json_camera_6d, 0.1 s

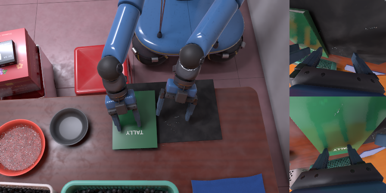R -55 96 951, 22 81 54, 97 -23 -6, 59. L 99 60 960, -20 82 54, 98 18 8, 94. Camera 961, 0 -35 -94
{"right": {"position": [-0.055, 0.096, 0.951], "rotation": [-0.078, -0.541, 0.838, 0.972, -0.229, -0.057], "gripper": 0.059}, "left": {"position": [0.099, 0.060, 0.960], "rotation": [0.031, -0.544, 0.838, 0.979, 0.184, 0.084], "gripper": 0.094}}

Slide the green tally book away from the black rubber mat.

{"right": {"position": [-0.069, 0.114, 0.952], "rotation": [-0.075, -0.545, 0.835, 0.971, -0.231, -0.064], "gripper": 0.060}, "left": {"position": [0.099, 0.061, 0.961], "rotation": [0.031, -0.546, 0.837, 0.979, 0.184, 0.083], "gripper": 0.094}}
